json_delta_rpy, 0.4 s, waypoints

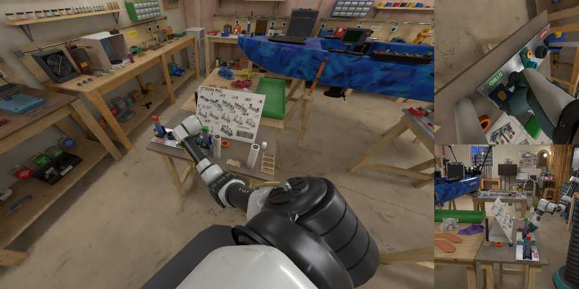R 547 -377 932, -12 -65 -75, 75 43 -50, 16, tips 15 25 125, 15 69 125, 6 43 73, -10 40 63, -22 40 58. Base. Head -41 47. Camera 53 -57 1546, 51 -45 -73, -66 -75 0

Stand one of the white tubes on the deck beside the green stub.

{"arm": {"position": {"x": 1.8, "y": 7.0, "z": 12.8}, "grip": 0.15, "thumb": {"thumb_x": 0.1, "thumb_y": 0.4, "thumb_z": 0.0}, "index": {"index_x": -0.1, "index_y": -0.8, "index_z": 0.0}, "middle": {"middle_x": -0.2, "middle_y": 0.4, "middle_z": 1.4}, "ring": {"ring_x": 0.0, "ring_y": -0.1, "ring_z": 3.0}, "little": {"little_x": 0.3, "little_y": -0.7, "little_z": 1.5}}, "head": {"pan": 0.2, "tilt": 0.0}}
